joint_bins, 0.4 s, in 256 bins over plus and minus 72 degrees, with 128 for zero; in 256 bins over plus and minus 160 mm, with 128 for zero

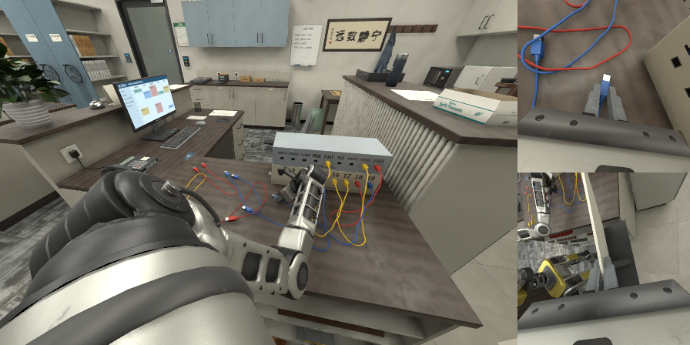R joints 131 65 -121 81 -42 88 -35, 452 -323 329, 4 58 -82, 77 -54 -35, 4. L joints 35 -9 34 79 -60 -91 67, 453 447 16, -13 58 -81, 97 23 0, 14. Torso joints 462. Base. Head 55 35. Camera 91 72 502, 47 67 -57, 82 -57 0

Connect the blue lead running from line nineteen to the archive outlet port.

128 128 128 128 128 128 128 0 131 127 126 136 126 121 120 0 128 128 128 128 128 128
